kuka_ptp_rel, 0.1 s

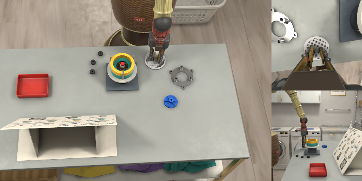R joints -15 9 44 104 0 23 10, 455 115 28, 0 0 -100, 9 -100 0, 24. Torso joints 260. Base. Camera 1419 79 1522, -46 -2 -89, -14 99 5

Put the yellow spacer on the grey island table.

PTP_REL {A1 0.05, A2 -0.75, A3 -0.46, A4 0.36, A5 -0.04, A6 0.88, A7 0.26}
GRIP(60.3)
